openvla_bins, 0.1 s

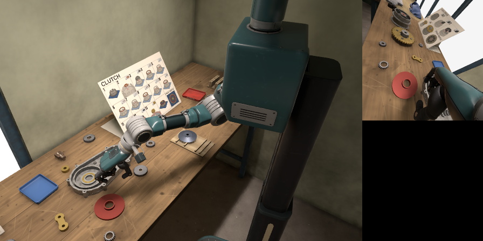R -232 211 971, -1 79 61, -95 18 -25, 31, tips 15 15 108, 16 78 109, 6 43 74, -10 40 66, -22 39 59. Base. Camera 861, 2 -79 -61

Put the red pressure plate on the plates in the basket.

124 142 130 128 124 125 82 128 128 128 128 128 128 128 128 128 128 128 128 128 128 128 128 128 128
